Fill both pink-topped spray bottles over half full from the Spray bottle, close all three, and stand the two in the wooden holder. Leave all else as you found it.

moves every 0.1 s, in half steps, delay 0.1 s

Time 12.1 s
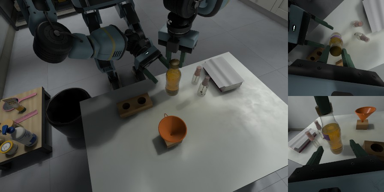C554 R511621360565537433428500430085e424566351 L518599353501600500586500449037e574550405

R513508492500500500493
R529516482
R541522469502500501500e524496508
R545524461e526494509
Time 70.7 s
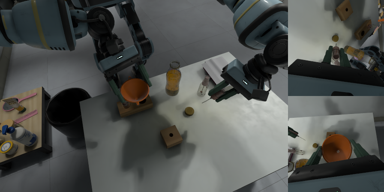C554 R490595316539571441417499444087e396536332 L548612323451587506427455552023e561554395

R581530433
R580538435
R575546441
R563552450
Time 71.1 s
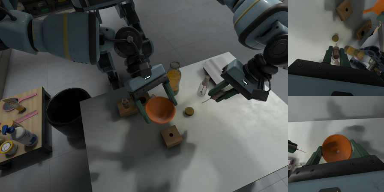C554 R508603302539571441417499444087e413540335 L548612323451587506427455552023e561554396

R539550469
R516542485
R504524495
R500508500
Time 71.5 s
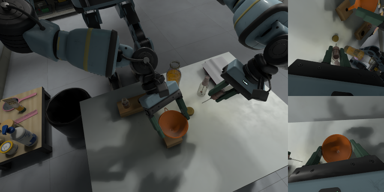C554 R513611298539571441417499444087e420545338 L548612323451587506427455552023e561554396

hold
hold
R498502499
R498506499
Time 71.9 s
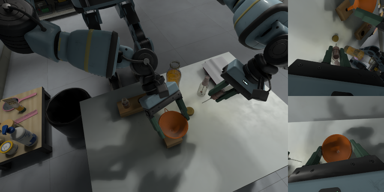C554 R513611298539571441417499444087e420545338 L548612323451587506427455552023e561554395

R498510499
R500510500
R500510500
R500512500
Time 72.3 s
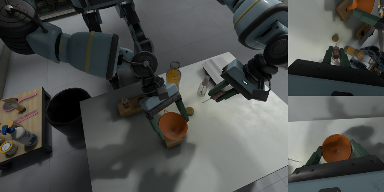C554 R513614298539571441417499444087e420547339 L548612323451587506427455552023e561554395

R500512500
R500510500
R500512500e506500502
R500512500
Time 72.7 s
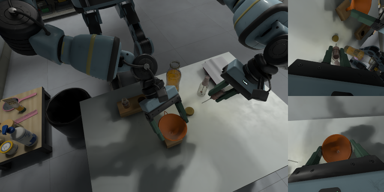C554 R513616298539571441417499444087e421548339 L548612323451587506427455552023e561554395

R500510500
R500512500
R500512500
R500512500
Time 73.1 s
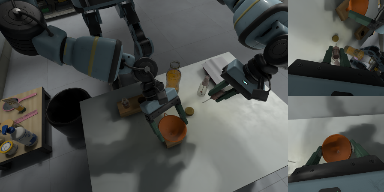C554 R513619298539571441417499444087e421549340 L548612323451587506427455552023e561554395

R500510500
R500506500
hold
hold
